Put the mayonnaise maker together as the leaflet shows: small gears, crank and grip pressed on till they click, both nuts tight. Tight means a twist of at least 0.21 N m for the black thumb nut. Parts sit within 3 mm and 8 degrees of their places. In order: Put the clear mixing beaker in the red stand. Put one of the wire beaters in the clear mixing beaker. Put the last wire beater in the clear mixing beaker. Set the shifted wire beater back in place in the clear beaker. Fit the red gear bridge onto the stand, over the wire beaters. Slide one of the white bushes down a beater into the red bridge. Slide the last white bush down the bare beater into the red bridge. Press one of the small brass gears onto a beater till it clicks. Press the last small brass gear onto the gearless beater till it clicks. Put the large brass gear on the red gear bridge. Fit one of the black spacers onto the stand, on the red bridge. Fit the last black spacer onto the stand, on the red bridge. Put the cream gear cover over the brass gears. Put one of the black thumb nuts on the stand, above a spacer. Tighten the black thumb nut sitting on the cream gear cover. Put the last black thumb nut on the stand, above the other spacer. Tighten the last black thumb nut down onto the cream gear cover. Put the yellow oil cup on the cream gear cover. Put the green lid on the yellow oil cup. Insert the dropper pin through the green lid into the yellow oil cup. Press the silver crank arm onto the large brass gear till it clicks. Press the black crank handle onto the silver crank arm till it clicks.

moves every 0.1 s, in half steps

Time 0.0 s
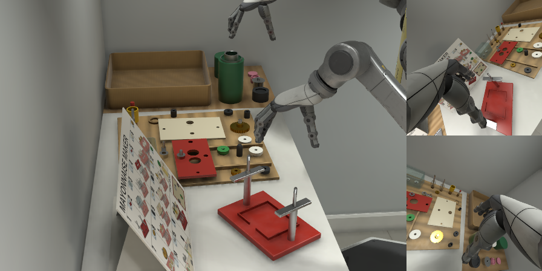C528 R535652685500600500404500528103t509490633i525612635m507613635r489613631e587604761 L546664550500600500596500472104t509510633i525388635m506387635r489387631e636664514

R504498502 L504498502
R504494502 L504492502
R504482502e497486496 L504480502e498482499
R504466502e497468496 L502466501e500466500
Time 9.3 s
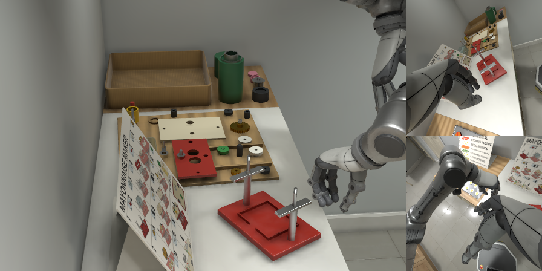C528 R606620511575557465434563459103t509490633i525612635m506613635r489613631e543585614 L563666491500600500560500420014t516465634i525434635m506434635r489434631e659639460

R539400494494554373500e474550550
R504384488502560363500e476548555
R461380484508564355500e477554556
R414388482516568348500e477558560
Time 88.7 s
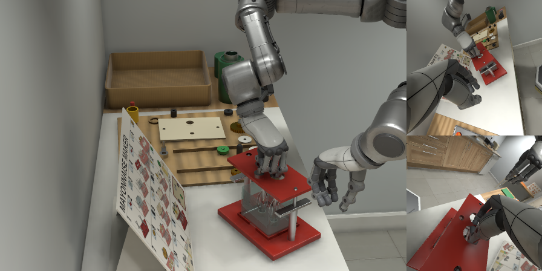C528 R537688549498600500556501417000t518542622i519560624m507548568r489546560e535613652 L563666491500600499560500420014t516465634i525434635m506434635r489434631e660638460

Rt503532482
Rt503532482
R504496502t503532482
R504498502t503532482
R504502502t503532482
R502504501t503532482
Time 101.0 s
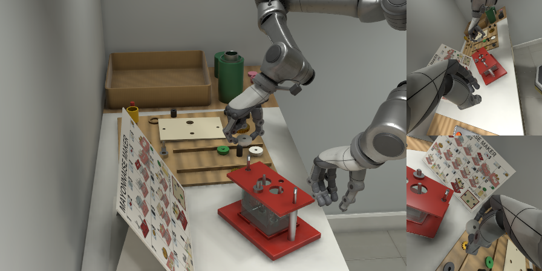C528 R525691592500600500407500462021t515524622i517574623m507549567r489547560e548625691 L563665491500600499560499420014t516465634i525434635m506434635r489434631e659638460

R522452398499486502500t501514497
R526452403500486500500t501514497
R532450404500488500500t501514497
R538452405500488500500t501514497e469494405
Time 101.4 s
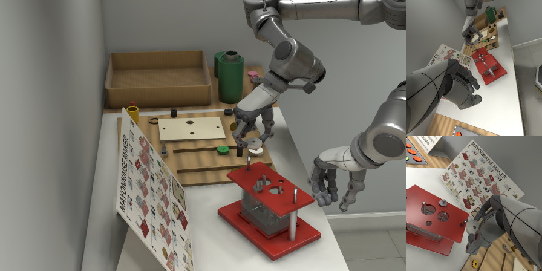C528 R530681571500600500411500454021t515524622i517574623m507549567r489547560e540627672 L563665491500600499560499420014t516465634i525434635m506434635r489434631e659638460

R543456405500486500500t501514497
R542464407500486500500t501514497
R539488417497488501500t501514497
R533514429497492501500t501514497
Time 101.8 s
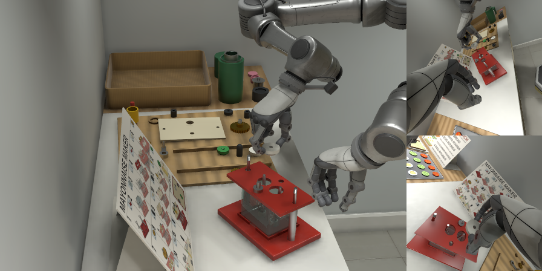C528 R538675552499600500416500445021t515524622i517574623m507549567r489547560e536627653 L563665491500600499560500420014t516465634i525434635m506434635r489434631e659638460

R521546457500494500500t501514497
R510562481t501514497e506538476
R506560497t501514497
R504542502t500514497
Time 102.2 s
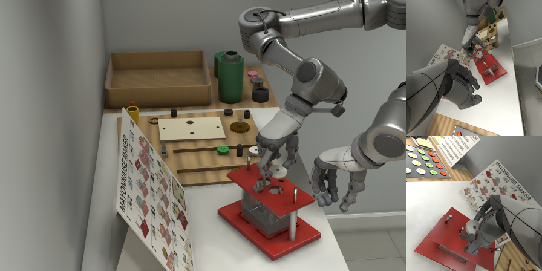C528 R541686545500600501418500443021t515524622i517574623m507549567r489547560e537634646 L563666491500600500560500420014t516465634i525434635m506434635r489434631e659638460

R501522503497500501500t500514497
Rt500514497
Rt500514497
Rt500514497
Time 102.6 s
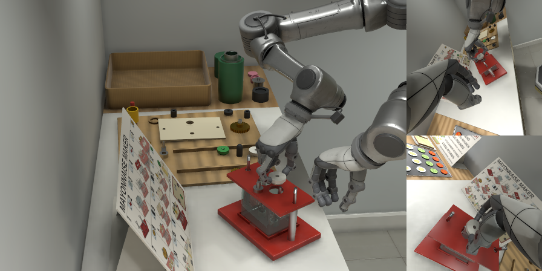C528 R541689545499600500418499443021t515524622i517574623m507549567r489547560e538637646 L563665491500600499560500420014t516465634i525434635m506434635r489434631e660638460

Rt500514497
Rt500514497
R503498504t500514497
Rt500514497
R501498503t500514497
Rt500514497
Rt500514497
Rt500514497
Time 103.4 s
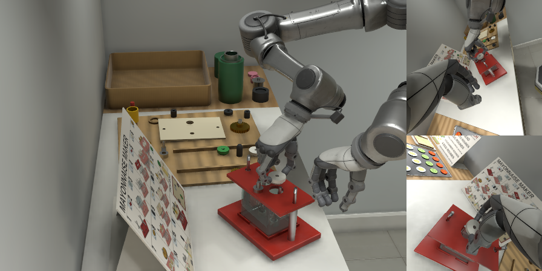C528 R540689545499600500418499443021t515524622i517574623m507549567r489547560e538637647 L563665491500600500560500420014t516465634i525434635m506434635r489434631e659638460

R503498499502500501500t500514497
R505498494507500504500t500514497
R509500487511500506500t500514497
R512502481514500507500t500514497
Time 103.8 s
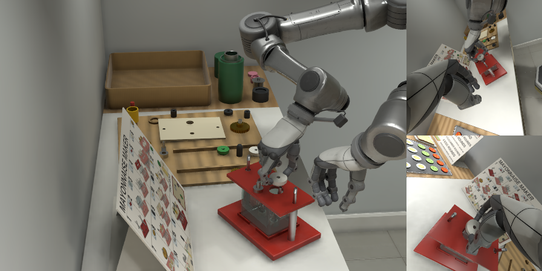C528 R541689544497600505418500443021t515524622i517574623m507549567r489547560e537636643 L563665491500600499560499420014t516465634i525434635m506434635r489434631e659638460

R510502485515500506500t500514497
R508498489511500506500t500514497
R507498495505500503500t500514497
Rt500514497
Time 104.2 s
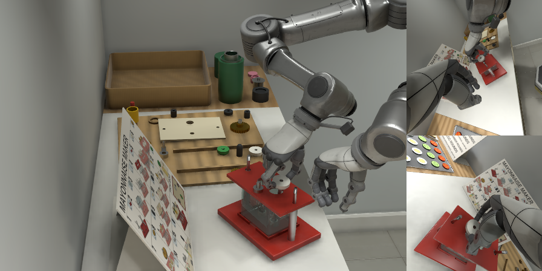C528 R542689542494599512418502443021t515524622i517574623m507549567r489547560e537636635 L563666491500600500560500420014t516465634i525434635m506434635r489434631e659638460

Rt500514497
Rt500514497
Rt500514497
R502500501t500514497
R500506500t500514497
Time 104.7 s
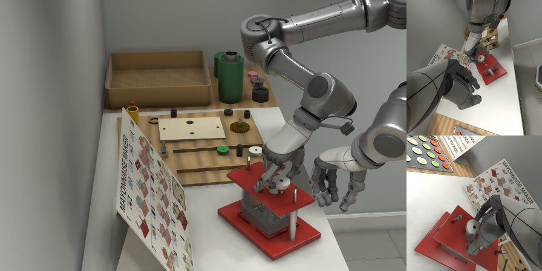C528 R542690541494599512418502443021t515524622i517574623m507549567r489547560e537636635 L563665491500600500560500420014t516465634i525434635m506434635r489434631e660638460

R499508502t500514497
R501508503t500514497
R501508503t500514497
R501510503t500514497
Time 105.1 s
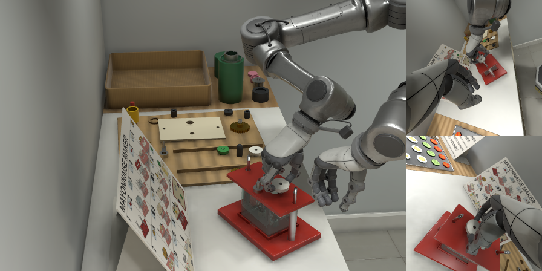C528 R542692542494599512418502443021t515524622i517574623m507549567r489547560e538637635 L563665491500600500560500420014t516465634i525434635m506434635r489434631e659638460

R502508505498500499500t500514497
R500506509495500497500t500514497
R498504512493500496500t500514497
R495502513490500497500t500514497e499502527
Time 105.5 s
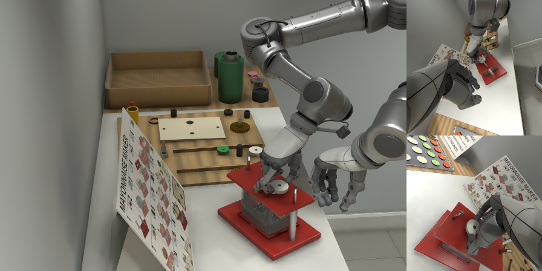C528 R542693543496600508418501443021t515524622i517574623m507549567r489547560e538639639 L563665491500600500560500420014t516465634i525434635m506434635r489434631e659638460

R495502513488500496500t500514497e500502530
R498502512489500494500t500514497
R498504512489500494500t500514497
R497506510491500495500t500514497
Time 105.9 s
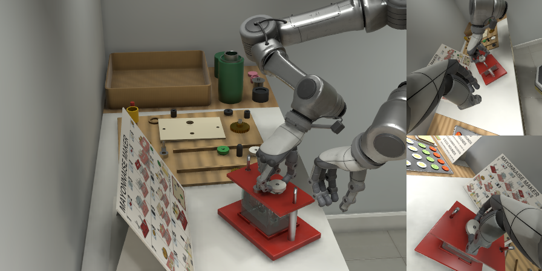C528 R541695545499600500418500443021t515524622i517574623m507549567r489547560e538639645 L563665491500600500560500420014t516465634i525434635m506434635r489434631e660638460

R499508506t500514497
R501508503t500514497
R502506501t500514497
R502502501t500514497
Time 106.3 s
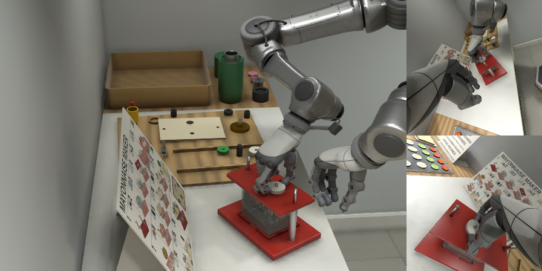C528 R541696545500600499418500443021t515524622i517574623m507549567r489547560e539641647 L563665491500600500560500420014t516465634i525434635m506434635r489434631e660638460

R502498501t500514497
Rt500514497
Rt500514497
Rt500514497
Rt500514497
Rt500514497
Rt500509498i501491497
Rt500502500i500498500
Rt500499500i500501500
hold
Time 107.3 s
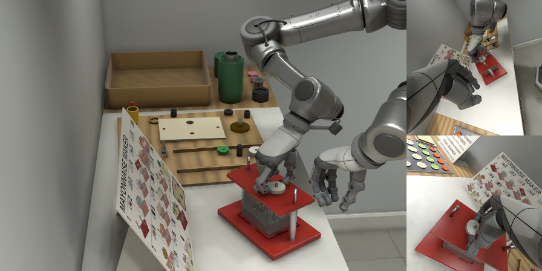C528 R541696545500600499418500443024t515522622i517575624m507549567r489547560e539641647 L563665491500600499560500420014t516465634i525434635m506434635r489434631e659638460

Rt500499500i500501500
Ri500501500
Rt499497500i499504500
Rt499495502i499508500m500499505r500498504
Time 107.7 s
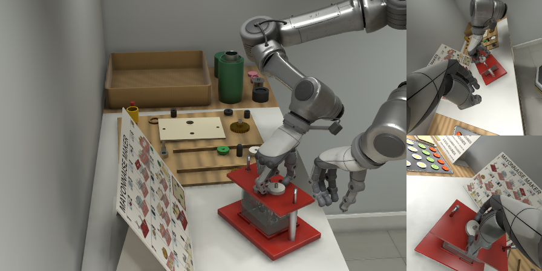C528 R541696545500600499418500443027t515520622i517577623m507549568r489547560e539641647 L563665491500600500560500420014t516465634i525434635m506434635r489434631e659638460

Rt499496502i499509500m500498508r500497507
Ri499506500m500498508r500497507
R503494504i500501500m500500506r500499506
R503474504i500498500m500500505r500500504
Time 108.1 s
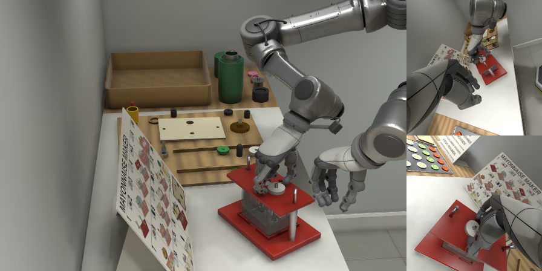C528 R541695545500600499418500443032t514517624i516584623m507547577r489543569e538640647 L563666491500600500560500420014t516465634i525434635m506434635r489434631e659638460

R503448504t500500499r500500503
R502420510t500502498
R500416530
R498442564500498500500e497452562
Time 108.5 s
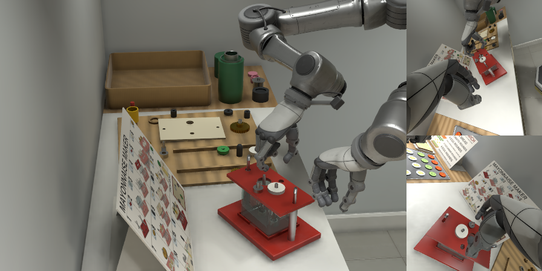C528 R540680549500600499418499443030t514518622i516583623m507547580r489543571e537633650 L563666491500600500560500420014t516465634i525434635m506434635r489434631e659638460

R498478594e507466594
R496510606500498500500e518484609
R495530608500498500500
R496542606
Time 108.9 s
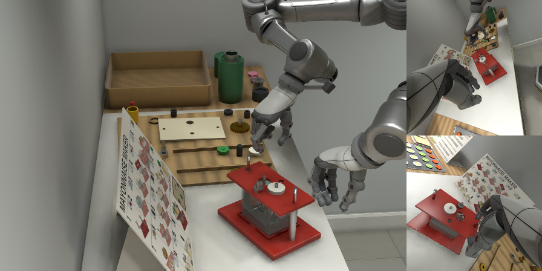C528 R539682569499600498419498442030t514518622i516583623m507547580r489543571e540628672 L563665491500600500560500420014t516465634i525434635m506434635r489434631e659639460

R498542603500498500500
R498544603
R496542602502498501500
R496542602e551466588
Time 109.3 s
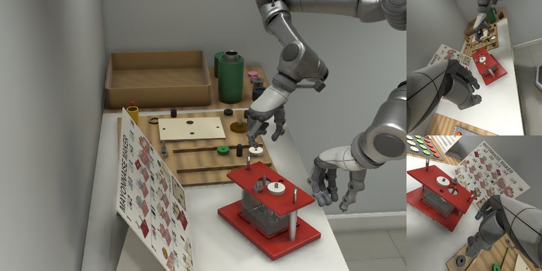C528 R538692593499600499420498440030t514518622i516583623m507547580r489543571e551626694 L563665491500600500560500420014t516465634i525434635m506434635r489434631e659638460

R496542602500498500500
R498544603
R498544603500498500500
R497544600500496500500
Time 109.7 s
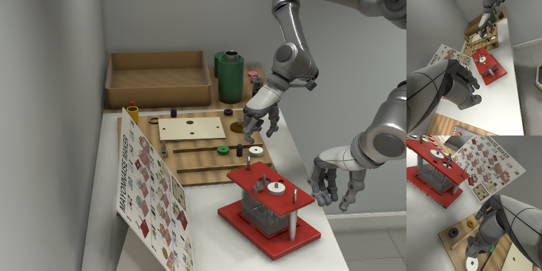C528 R537702615498600499421498439030t514518622i516583623m507547580r489543571e563617711 L563665491500600500560500420014t516465634i525434635m506434635r489434631e659638460

R497548596
R497550587
R500550570500500500500
R500544543
